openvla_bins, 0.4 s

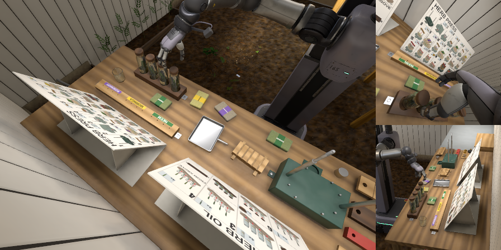R -55 -235 669, 0 49 87, -87 43 -25, 61, tips 13 2 104, 20 76 106, 6 76 105, -9 34 55. Base. Camera 652, 0 -49 -87

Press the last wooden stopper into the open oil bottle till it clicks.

138 100 106 128 128 128 193 128 128 128 128 128 128 128 128 128 128 128 128 128 128 128
